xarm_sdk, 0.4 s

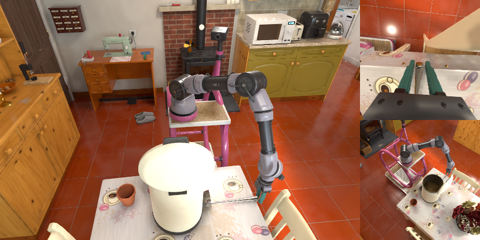R 726 257 783, 0 0 -100, 100 0 0, 29. Camera 1368 -192 1793, -80 5 -59, 8 100 -2
arm.set_servo_cartesian([726.2, 257.1, 782.8, 179.9, 0.1, 90.1])
arm.set_gripper_position(304)

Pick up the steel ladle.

arm.set_servo_cartesian([725.9, 257.6, 783.4, 180.0, 0.1, 90.1])
arm.set_gripper_position(240)
